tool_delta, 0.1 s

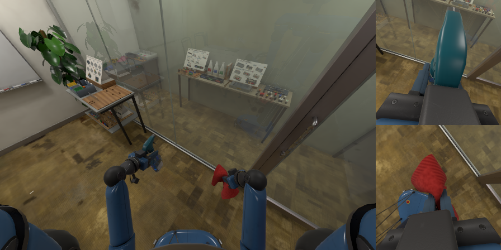R 208 682 276, -21 90 39, 88 0 47, 13. L -191 578 377, 38 48 79, 90 0 -43, 38. Base. Camera 936, 0 70 71, 100 0 0

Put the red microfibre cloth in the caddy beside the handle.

R501499500500500499491 L500498499500500500490 B520532501
